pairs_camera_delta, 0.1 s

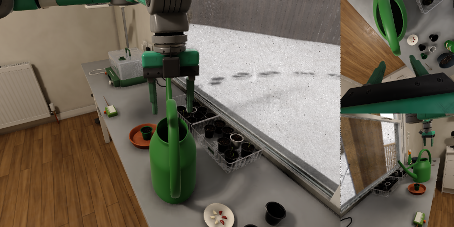R 4 -14 471, 4 92 40, 100 -5 2, 66. Camera 1375, -3 -84 -54

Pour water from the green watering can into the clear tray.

position x=-1 y=-24 z=-10 rotation rx=+0.1 ry=-0.1 rz=+0.2
